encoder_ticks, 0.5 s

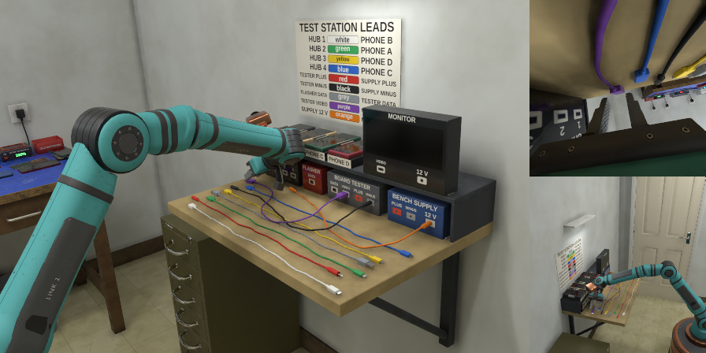R joints -8 34 77 60 70 -102, 961 311 30, 4 83 -56, -100 5 1, 30. Camera 67 -878 535, 59 74 -33, 77 -64 -7
1956,2431,2920,2731,2846,891,30

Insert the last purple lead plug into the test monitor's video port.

1954,2438,2926,2735,2841,879,30
